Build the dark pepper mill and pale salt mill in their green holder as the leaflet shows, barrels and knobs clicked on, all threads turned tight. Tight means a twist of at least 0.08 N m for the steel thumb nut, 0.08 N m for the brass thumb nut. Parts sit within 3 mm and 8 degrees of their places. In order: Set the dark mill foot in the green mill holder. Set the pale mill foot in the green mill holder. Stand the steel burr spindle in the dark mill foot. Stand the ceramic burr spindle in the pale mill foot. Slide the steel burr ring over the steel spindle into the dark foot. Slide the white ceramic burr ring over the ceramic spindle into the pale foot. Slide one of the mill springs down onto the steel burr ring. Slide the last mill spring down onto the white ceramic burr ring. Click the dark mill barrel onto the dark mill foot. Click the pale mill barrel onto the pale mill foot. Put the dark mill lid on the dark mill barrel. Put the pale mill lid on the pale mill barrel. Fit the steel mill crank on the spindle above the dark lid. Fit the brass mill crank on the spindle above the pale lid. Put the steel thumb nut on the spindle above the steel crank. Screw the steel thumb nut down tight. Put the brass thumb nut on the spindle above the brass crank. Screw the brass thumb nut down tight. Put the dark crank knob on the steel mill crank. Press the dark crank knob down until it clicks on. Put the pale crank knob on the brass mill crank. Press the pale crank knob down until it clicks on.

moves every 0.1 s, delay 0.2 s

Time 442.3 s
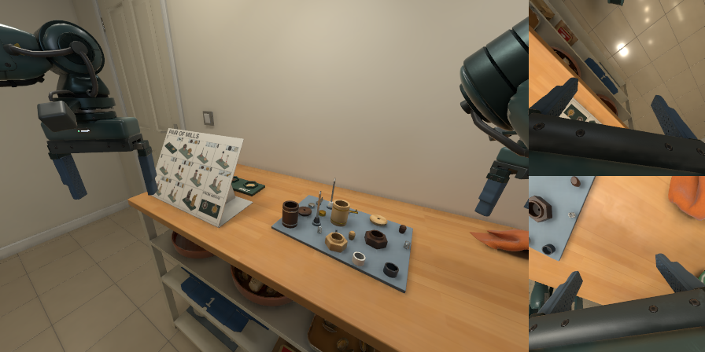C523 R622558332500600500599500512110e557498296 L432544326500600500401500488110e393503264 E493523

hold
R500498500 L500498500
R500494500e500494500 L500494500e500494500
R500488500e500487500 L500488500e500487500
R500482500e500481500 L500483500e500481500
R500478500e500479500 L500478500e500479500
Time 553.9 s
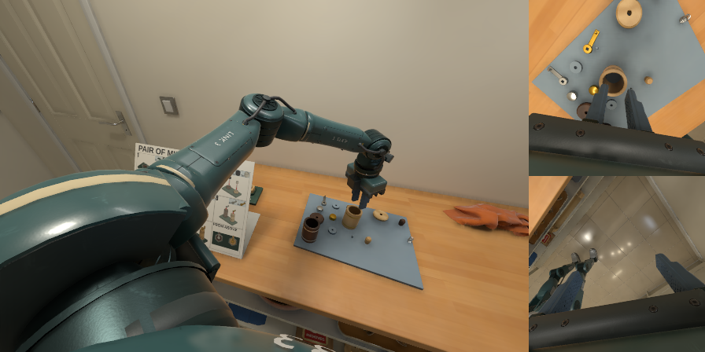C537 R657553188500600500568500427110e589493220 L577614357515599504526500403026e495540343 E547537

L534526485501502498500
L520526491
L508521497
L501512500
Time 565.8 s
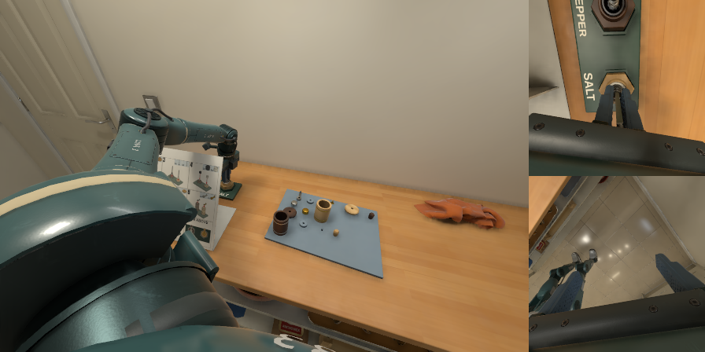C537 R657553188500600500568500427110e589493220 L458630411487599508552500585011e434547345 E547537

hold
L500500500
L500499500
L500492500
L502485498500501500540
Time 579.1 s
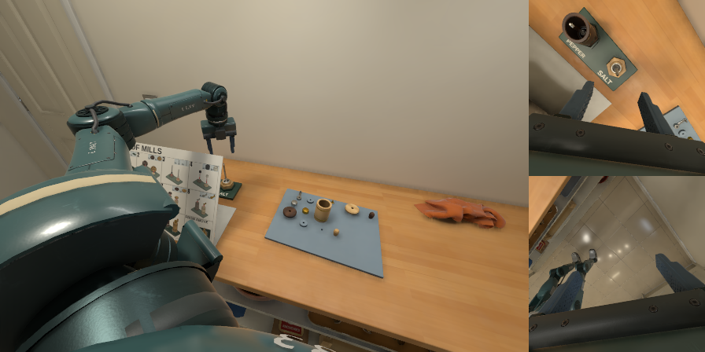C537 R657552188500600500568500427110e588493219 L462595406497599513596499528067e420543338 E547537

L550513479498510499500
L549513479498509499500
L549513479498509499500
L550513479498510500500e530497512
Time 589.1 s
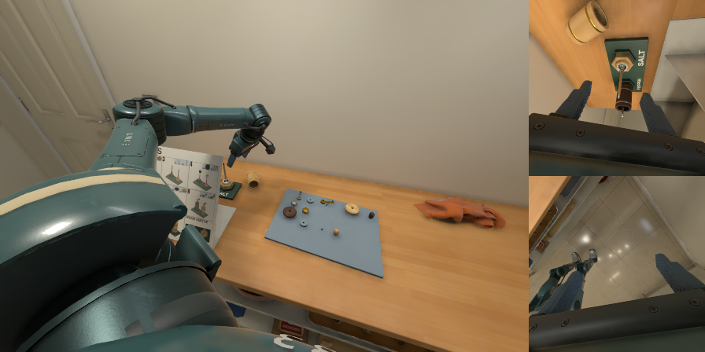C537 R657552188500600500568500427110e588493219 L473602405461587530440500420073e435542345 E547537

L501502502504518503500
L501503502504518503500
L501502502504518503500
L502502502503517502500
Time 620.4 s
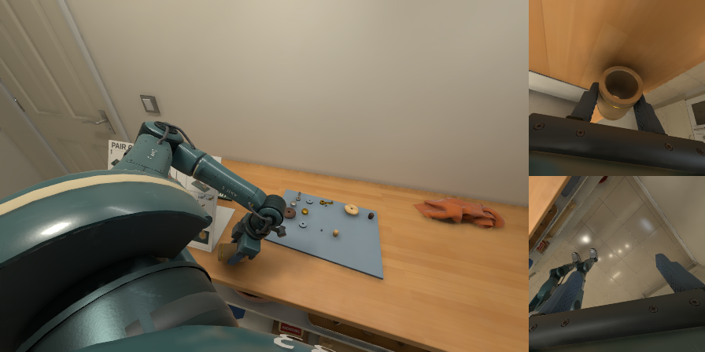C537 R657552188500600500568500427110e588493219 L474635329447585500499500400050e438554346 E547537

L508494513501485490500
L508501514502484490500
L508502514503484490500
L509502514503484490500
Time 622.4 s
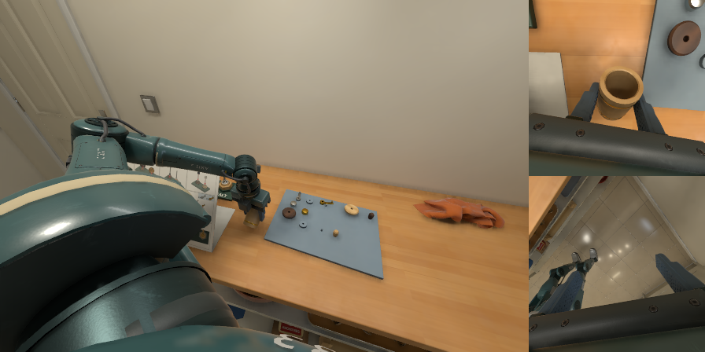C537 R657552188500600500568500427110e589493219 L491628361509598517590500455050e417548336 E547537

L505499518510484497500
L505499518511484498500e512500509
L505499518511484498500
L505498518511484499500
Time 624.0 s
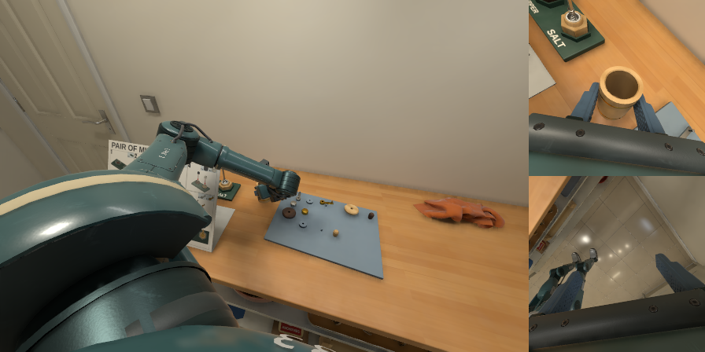C537 R657552188500600500568500427110e588493219 L498626390465568565588500547050e450555348 E547537

L502502512507486505500
L501509508505491504500
L500514504502496502500
L500511501
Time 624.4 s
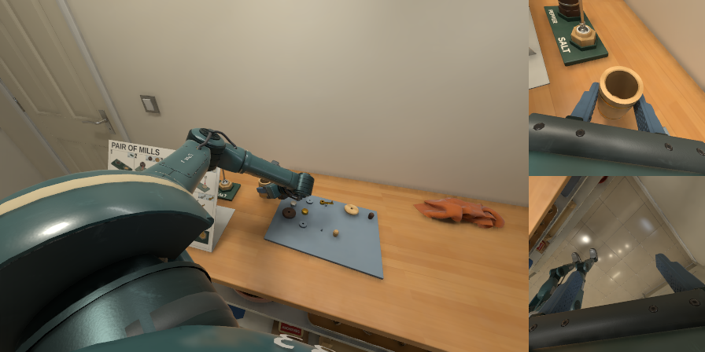C537 R657552188500600500568500427110e588493219 L499626396445556563575500566050e464560349 E547537

L500504500500500500500
hold
hold
L500501500
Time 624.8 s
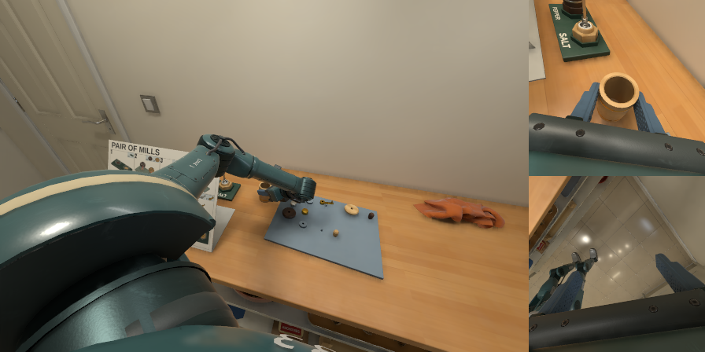C537 R657552188500600500568500427110e588493219 L499630397442553562573500569050e468563348 E547537

L500504500
L500506500
L500506500
L500505500
L500505500
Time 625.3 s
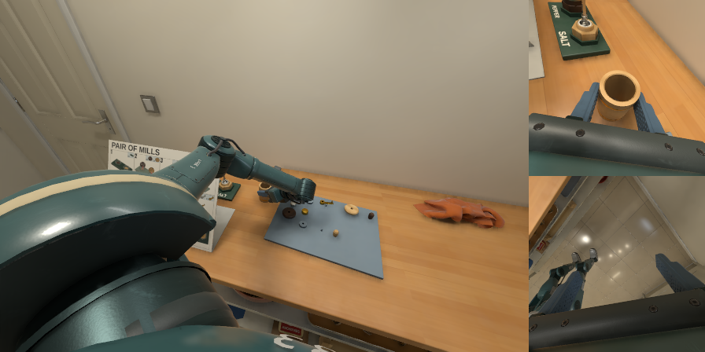C537 R657552188500600500568500427110e588493219 L499632397442553562573500569050e468564348 E547537

L500505500
hold
hold
hold
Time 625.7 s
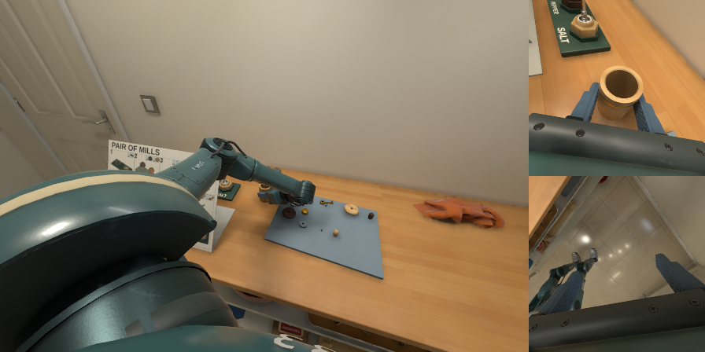C537 R657552188500600500568500427110e588493219 L499634397442553562573500569050e469565347 E547537

L500500500500500500519
hold
hold
L500499500
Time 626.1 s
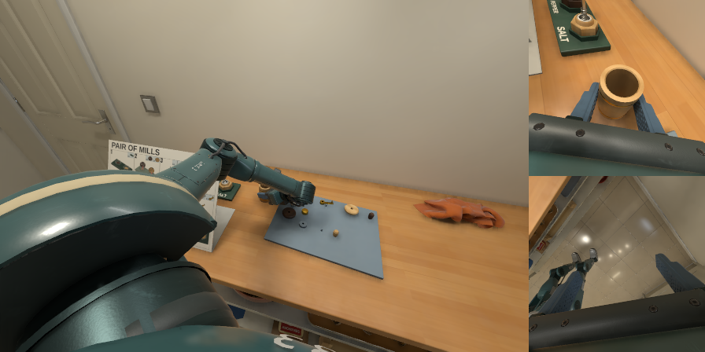C537 R657552188500600500568500427110e588493219 L499634397442553562573500569058e469565347 E547537

L500492500
L500483500
L500470500
L500459500
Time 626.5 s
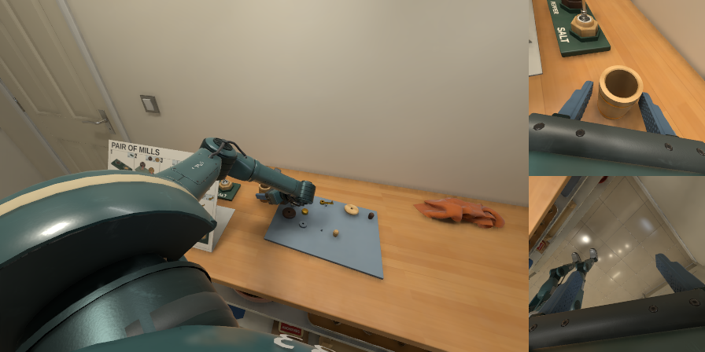C537 R657552188500600500568500427110e588493219 L499632397442553562573500569069e468563348 E547537

L500451501e488473505
L500450501498500499500e487473504
L500457500494500495500
L500470500491499491500
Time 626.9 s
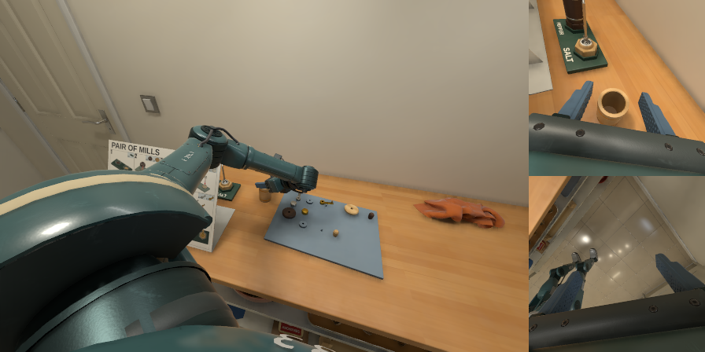C537 R657552188500600500568500427110e589493219 L499617397442553562573500568069e464556349 E547537

L500489501489499489500
L500506500487500488500
L500515500486500487500
L500518500486500487500
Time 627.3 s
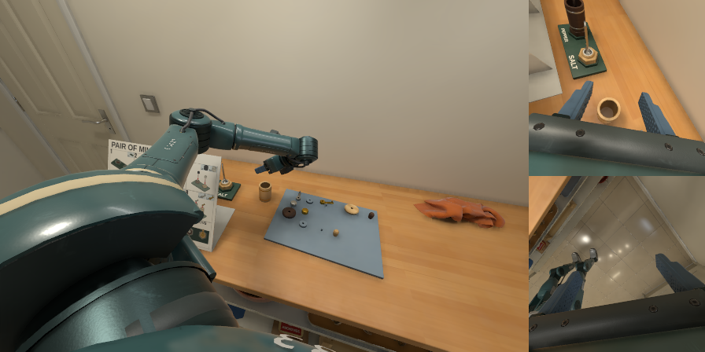C537 R657551188500600500568500427110e588492219 L499604397449566554573500569069e456549350 E547537

L500518499487500488500
L500517499487500488500
L501517499487499487500
L501517499487499487500
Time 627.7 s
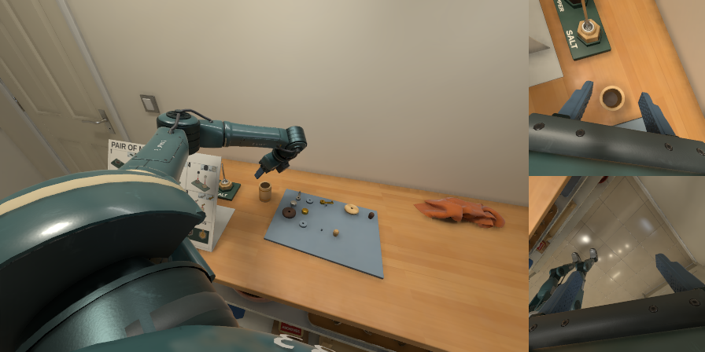C537 R657552188500600500568500427110e588492219 L499611396463584539573500568069e450550349 E547537

L501515499487500488500
L501513499489500489500
L501510499492500491500
L500506500494500494500
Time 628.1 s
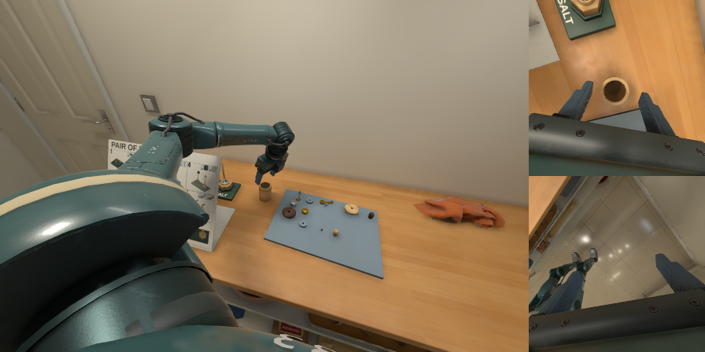C537 R657552188500600500568500427110e588492219 L499617396479595521573500569069e446551348 E547537

L500503500
hold
hold
L500500500500500500500
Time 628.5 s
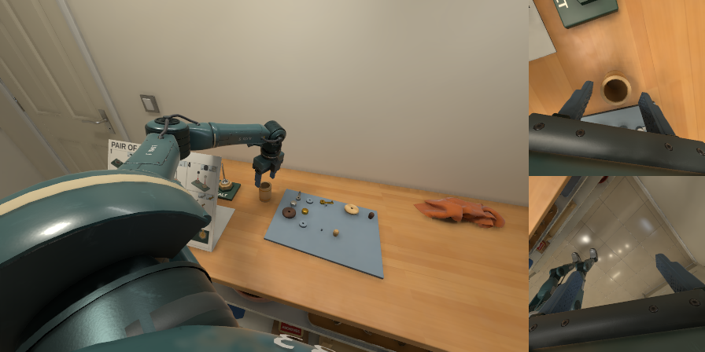C537 R657552188500600500568500427110e588492219 L500620396488599512573500569069e445552348 E547537

hold
L500505500
L500511499
L499518499
L500522500
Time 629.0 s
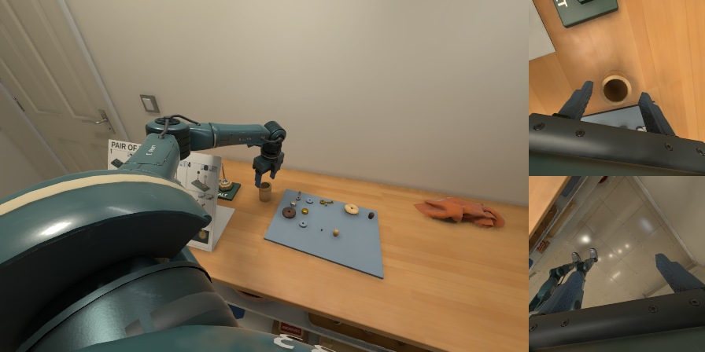C537 R657552188500600500568500427110e588492219 L500622396488599512573500569069e445553348 E547537

L500520500
L500514500
L499508500
L500504500
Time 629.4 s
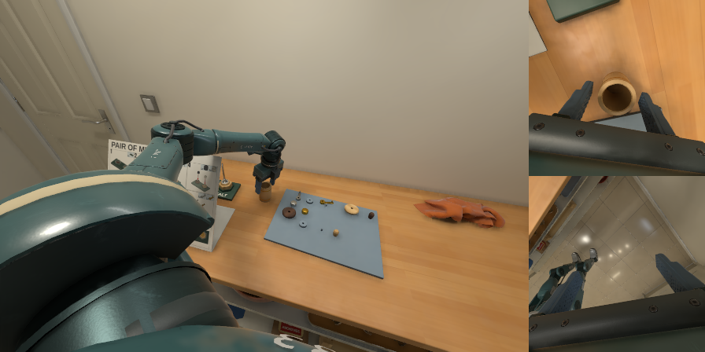C537 R657552188500600500568500427110e588492219 L500629396488599512573500569069e446556348 E547537

hold
hold
L500500500500500500473
hold
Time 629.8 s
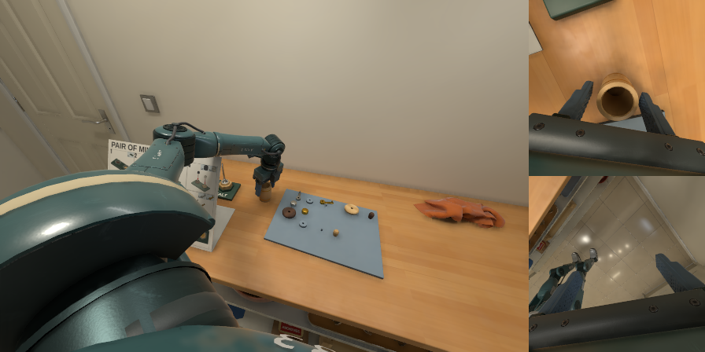C537 R657552188500600500568500427110e588492219 L500632396488599512573500569069e447556348 E547537

hold
hold
hold
hold
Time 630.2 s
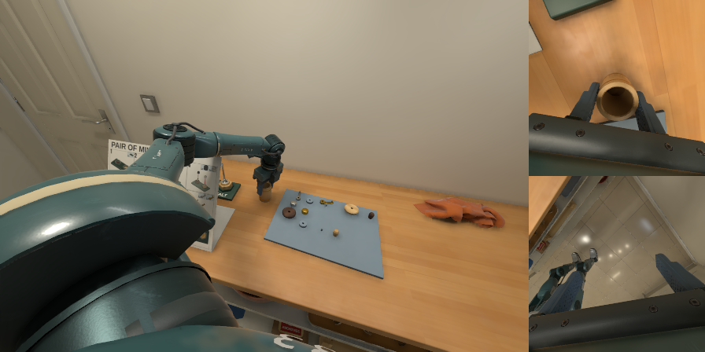C537 R657552188500600500568500427110e588492219 L500632396488599512573500569050e447556348 E547537

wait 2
L500492500
L500482500
L500468500e494487500
L500456500e493481500
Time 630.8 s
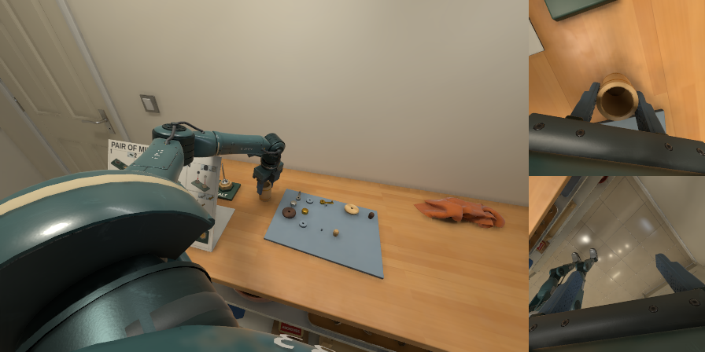C537 R657552188500600500568500427110e588492219 L500629396488599512573500569050e446556348 E547537

L500448501e494483500
L497447501e493486499
L486451504e487486497
L472459508
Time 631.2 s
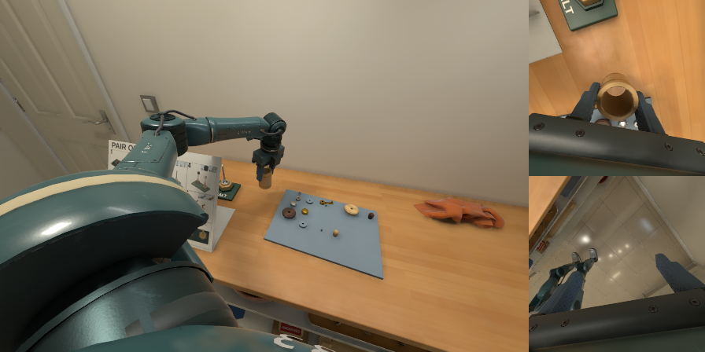C537 R657552188500600500568500427110e588493219 L499608396489599512573500569050e443549347 E547537

L459472512
L452482514
L448487515500499500500
L448488514
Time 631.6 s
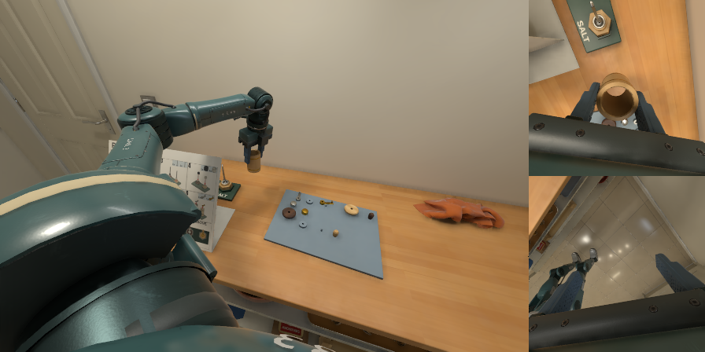C537 R657552188500600500568500427110e589493219 L486596400489599512573500569050e436546345 E547537

L450491514
L456495513
L470504509
L485512504
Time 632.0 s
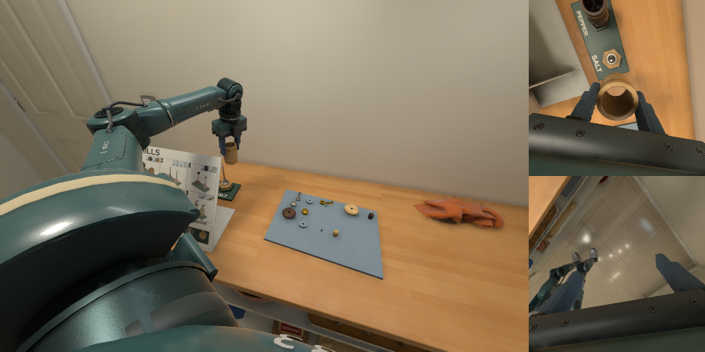C537 R657552188500600500568500427110e589493219 L463591406489599512572499569050e424545340 E547537

L496510501500500501500
hold
hold
hold
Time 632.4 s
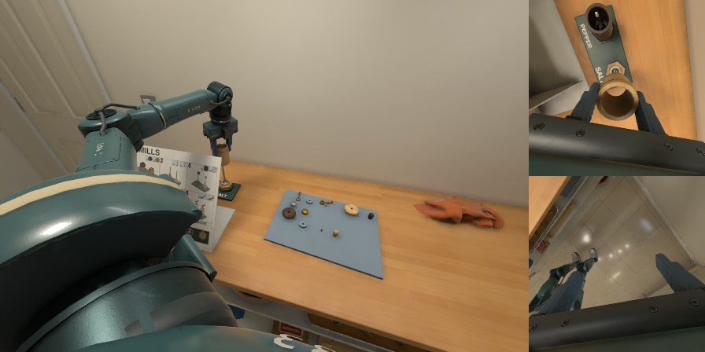C537 R657552188500600500568500427110e588493219 L459595407488599512572500569050e422545339 E547537

L498503501
L496505503
L494506504
L495507504500500499500
L497511503
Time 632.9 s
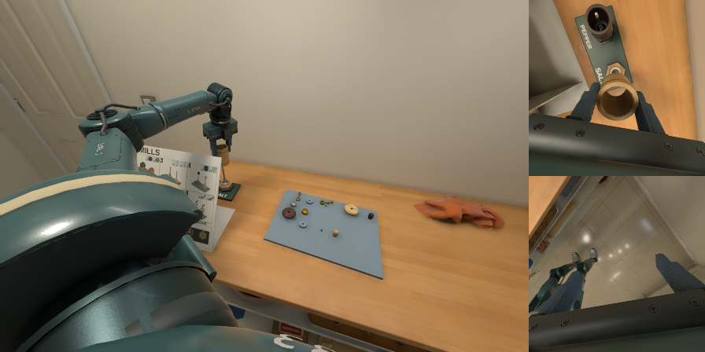C537 R657552188500600500568500427110e588493219 L458596408488599512572500569050e422546339 E547537

L499517501
L500528500
L500538499
L500540500
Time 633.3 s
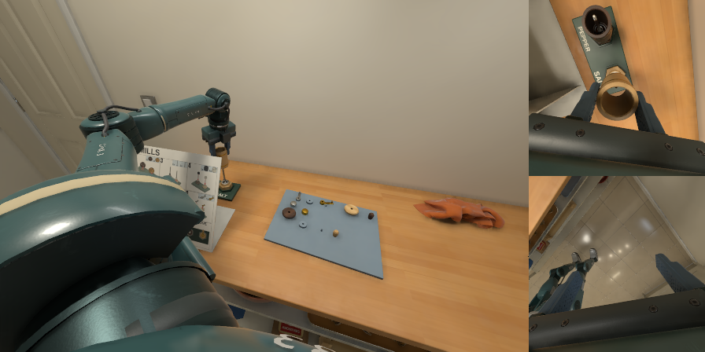C537 R657552188500600500568500427110e589493219 L457601409489599512572499569050e422546339 E547537

L500536500
L500527500
L500518500
L500512500
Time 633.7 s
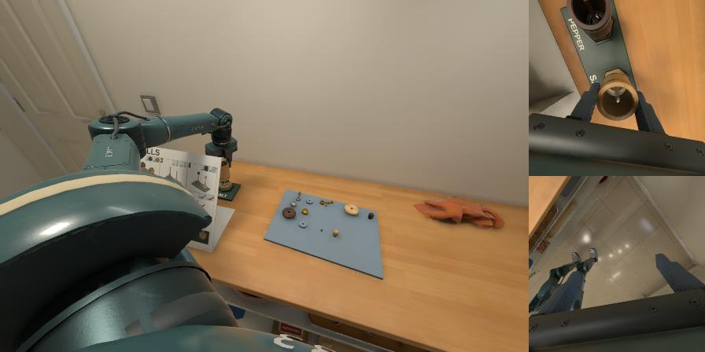C537 R657552188500600500568500427110e589493219 L457617409489599512572500569050e424549340 E547537

L500510499
L499511499
L499513499
L499511499
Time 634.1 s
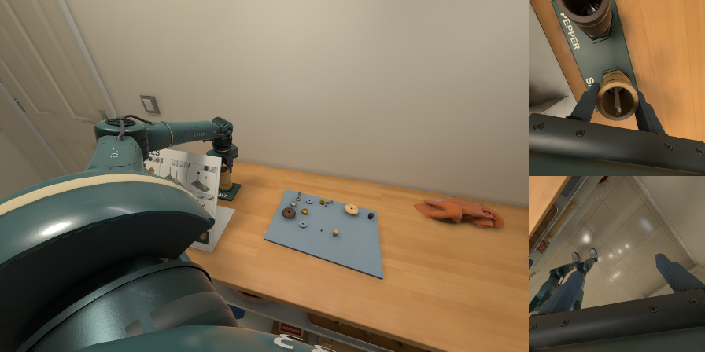C537 R657552188500600500568500427110e588493220 L457622410490599513572498569050e425550340 E547537

L499511499
hold
hold
L499506499
L499503499
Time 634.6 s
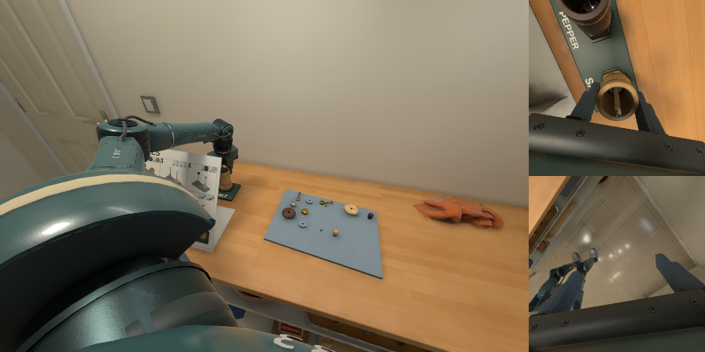C537 R657553188500600500568500427110e588493220 L457623410489599513572498569050e425551341 E547537

L499499500
L500496500
L500495500500500501500
hold
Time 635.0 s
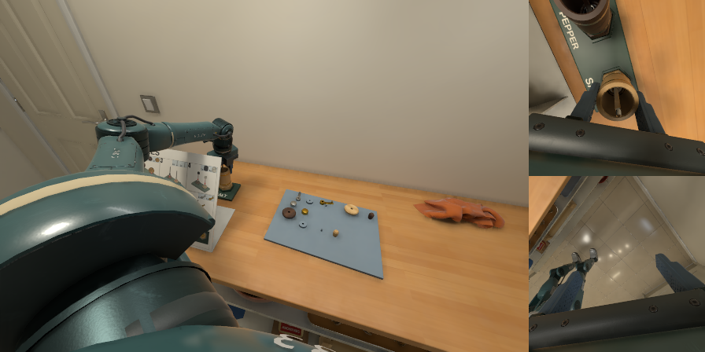C537 R657552188500600500568500427110e588493219 L457623409489599512572499569050e425550340 E547537

hold
hold
L499501499
L499502499
L499502499
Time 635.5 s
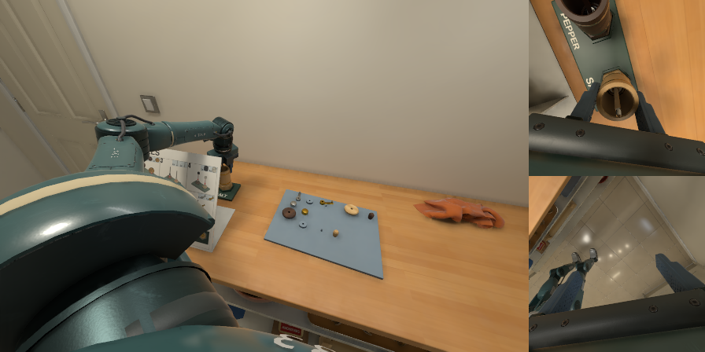C537 R657552188500600500568500427110e588493219 L457622409489599513572499569050e425550340 E547537

L500502500499500500517
hold
L500500500
hold
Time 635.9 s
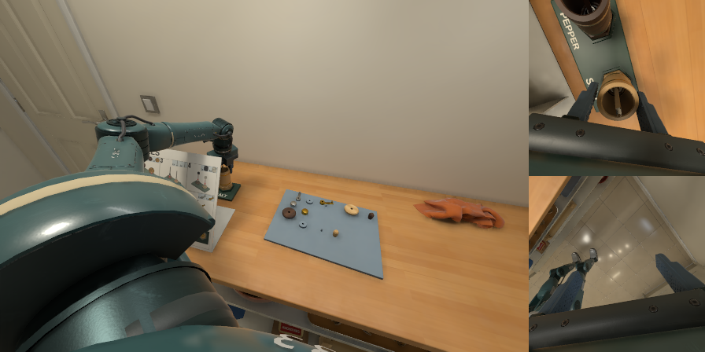C537 R657552188500600500568500427110e589493219 L457623409489599512572499569064e425550340 E547537

L500498500
L500491500
L501482500
L503467499500501500500
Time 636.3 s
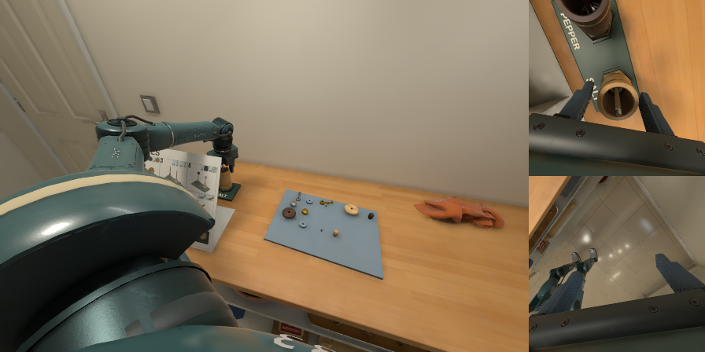C537 R657552188500600500568500427110e588493219 L457622409489599512572500569067e425550340 E547537

L506457496500503500497
L517459490500508500500
L530470483500513500500
L538490479500517500500e501496502
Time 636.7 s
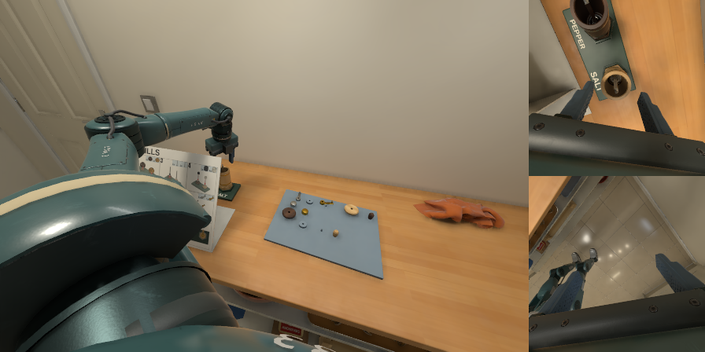C537 R657552188500600500568500427110e589493219 L459608408490599513574499567064e423548339 E547537

L541508476500519500500e504499504
L543520475500520500500e508501506
L543524475500520500500
L543525475499520499500
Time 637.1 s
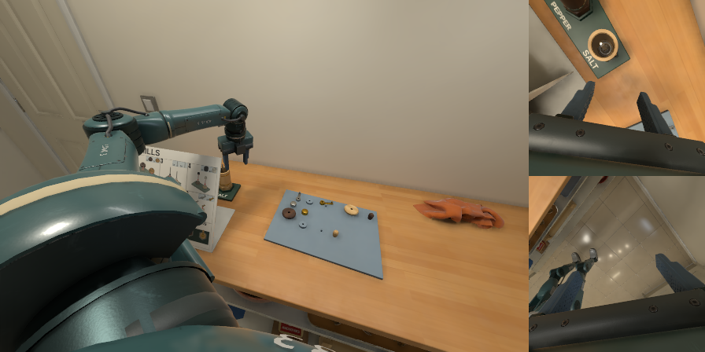C537 R657552188500600500568500427110e589492220 L475605399493598516589499546064e423547339 E547537

L542525475499520499500
L542525475500520500500
L542525475500520500500
L543525475500520499500
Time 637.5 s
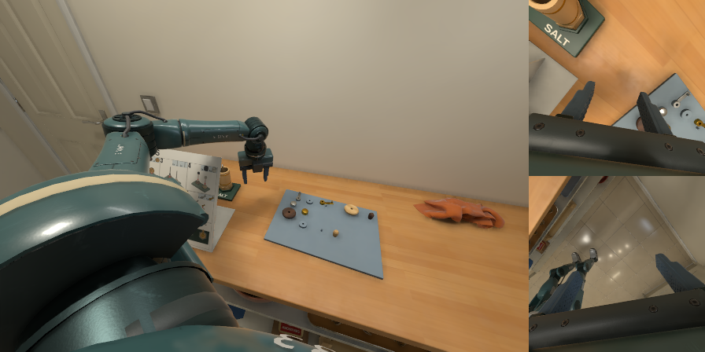C537 R657552188500600500568500427110e589493219 L493616388498599517598499518064e428549342 E547537

L542524475500519499500
L540523475500518500500e527509508
L537521477500517500500e527507507
L529516483500514500500
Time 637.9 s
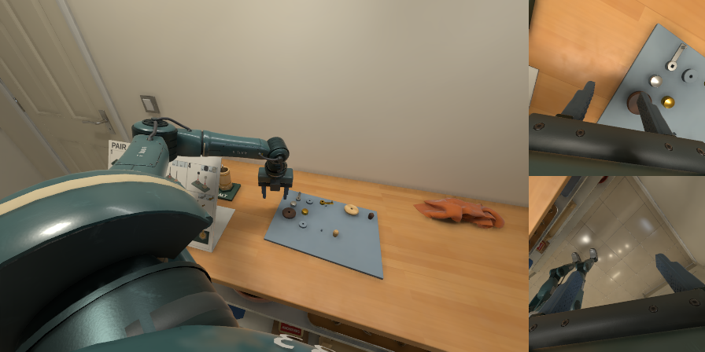C537 R657552188500600500568500427110e589493219 L511626378503598517599499489064e438553346 E547537

L519511489500509500500
L509505495500504499500
L503502498
L500500500
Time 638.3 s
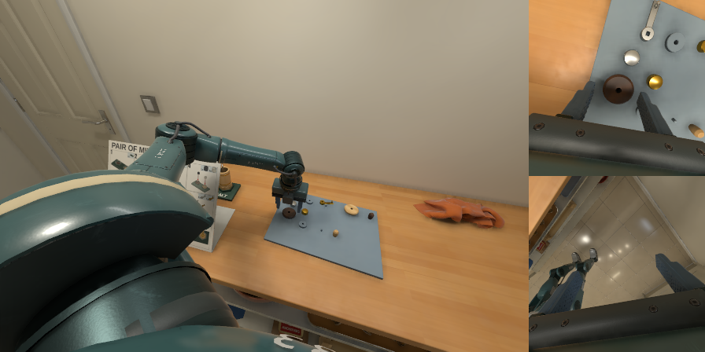C537 R657552188500600500568500427110e588493219 L522632371505598517596500472064e448556348 E547537

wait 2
L499505500
L499510500500500501500
L500513500
L500512500
